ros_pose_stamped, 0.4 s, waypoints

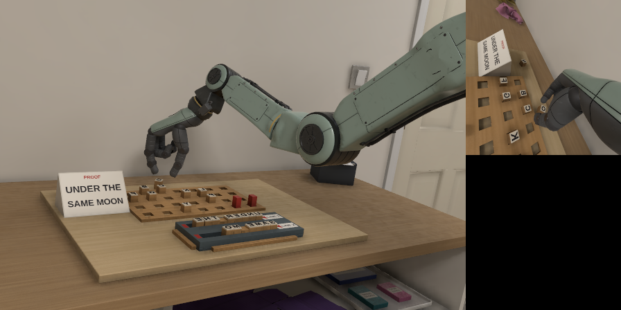R 807 95 76, -1 0 -100, 79 61 -1, 16, tips 19 32 148, 20 81 150, 8 53 89, -13 48 80. Camera -211 729 398, 75 -62 -22, -61 -78 12
pose: {position: {x: 0.8071, y: 0.0953, z: 0.0764}, orientation: {x: -0.441, y: -0.897, z: 0.002, w: 0.003}}
gripper: {position: 0.0155}
thumb: {thumb_x: 0.0194, thumb_y: 0.0320, thumb_z: 0.1485}
index: {index_x: 0.0204, index_y: 0.0807, index_z: 0.1502}
middle: {middle_x: 0.0081, middle_y: 0.0525, middle_z: 0.0893}
ring: {ring_x: -0.0133, ring_y: 0.0481, ring_z: 0.0795}

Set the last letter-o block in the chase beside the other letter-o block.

pose: {position: {x: 0.8353, y: 0.0921, z: 0.0664}, orientation: {x: -0.411, y: -0.912, z: -0.004, w: 0.000}}
gripper: {position: 0.0151}
thumb: {thumb_x: 0.0193, thumb_y: 0.0314, thumb_z: 0.1492}
index: {index_x: 0.0204, index_y: 0.0800, index_z: 0.1502}
middle: {middle_x: 0.0080, middle_y: 0.0528, middle_z: 0.0894}
ring: {ring_x: -0.0133, ring_y: 0.0481, ring_z: 0.0796}
